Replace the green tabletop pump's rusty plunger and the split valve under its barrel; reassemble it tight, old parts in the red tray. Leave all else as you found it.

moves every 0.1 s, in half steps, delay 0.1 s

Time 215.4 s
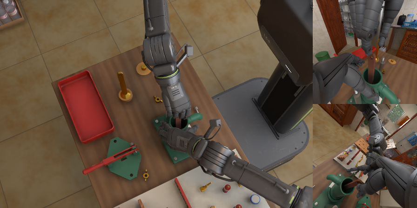C567 R513724338500600500542500409019t512518604i512562605m505537562r492534556l482533550e502683432 L513745333505577564600500492080t512510603i518411604m504411606r490411602l476416588e599702268

R495518496 L502512514m500505500l500504502
R494528495i500496500 L502520521t500492501i500504500m500505500r500505500l500505502
R495534496t500503500i500495500 L502526524t500494500i500500499m500505500r500504500l500504502
R497530500t500503500 L502522521t500495500i500498499m500505500r500505500l500505502e484500505
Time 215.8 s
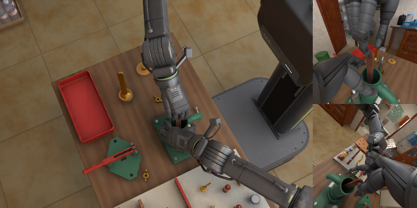C567 R512727337500600500542500409014t513521604i512558605m505537562r492534556l482533550e502684431 L513747335505577564600500492072t512502604i517419607m504415605r490415602l477420590e599702268

R499522502t500503500i500495500 L503516517t500495500i500497498m500505500r500505500l499505501
R500514503t500503500i501495500 L503508512t500494500i500497498m500505500r500505500l500505501
Rt500503500i501495500e500500500 Lt500495500i500497498m500505500r500505500l500505500
Rt500503500i501495500 L502502504t500495500i500492498m500505500r500505500l500504500
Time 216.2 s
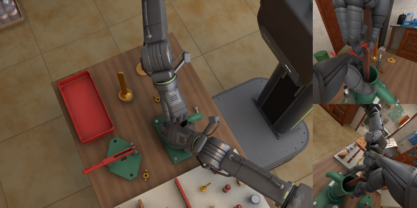C567 R512731337500600500542500409008t513524604i513553605m505537562r492534556l482533550e502687431 L513750337505577564600500492062t512496604i517421607m504422605r490421602l477427592e597702269

Rt500504500i500495500 Lt500501500m500505500r500505500l500504500
Rt500504500i500495500 Lm500505500r500505500l500504500
Rt500504500i501495500 Lt500494500i500501500m500501500r500498500l500492499
Rt500504500i500498500 Lt501484499i500507502m500503500l500490499
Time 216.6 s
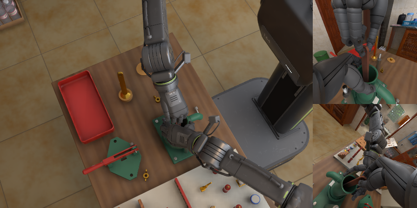C567 R512731337500600500542500409001t513529604i513547606m505537562r492534556l482533550e502686431 L513751338505577564600500492063t512495604i517414605m504426605r490428602l477433592e597702269

Rt500504500i500500499 Lt502475497i500512503m500506500
Rt500504500 Lt502475496i500510502m500507499
Rt500504499i501494499 Li500508501m500511498r500501500l500501500
Rt501509496i502488496m500500497r500500498l500500498 Lt501477496
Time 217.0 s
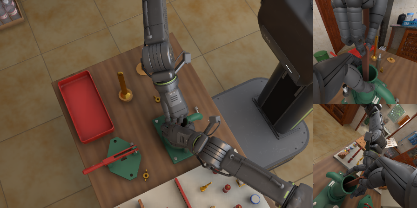C567 R512731337500600500542500409000t513532605i514546605m505537562r492534556l482533550e502686431 L513751338505577564600500492055t513491604i517421607m504425606r490424602l477423591e597702269

Rt501509496i502487495
Rt501511496i502487495r500500497 Lt501477496i500504501
Rt501512496m500500497l500500498
Rr500500498
